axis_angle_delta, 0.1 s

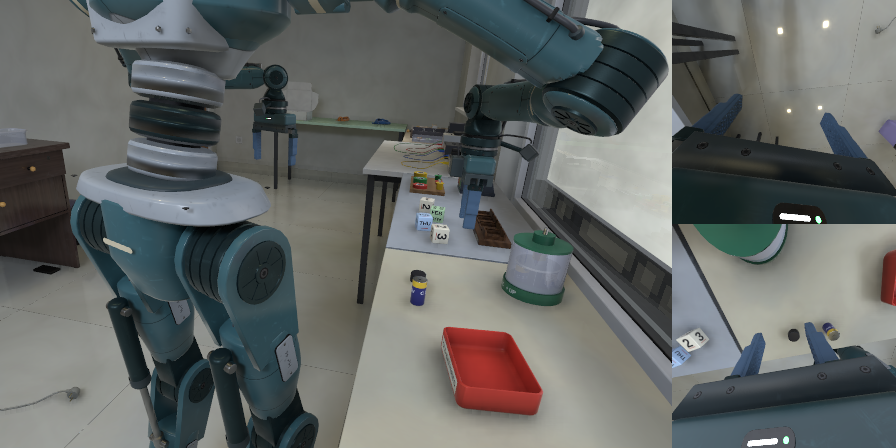R 365 -338 144, 0 0 -100, -94 -35 1, 56. L 463 218 168, 0 0 -100, 0 100 0, 110. Base. Camera -394 -492 369, 82 48 -33, 52 -85 6

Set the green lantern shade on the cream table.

right position: 2.1 -4.4 0.5; rotation: 0.00 0.00 -1.00 19.5
left position: 0.0 0.0 0.0
base: 0.0 0.0 0.0
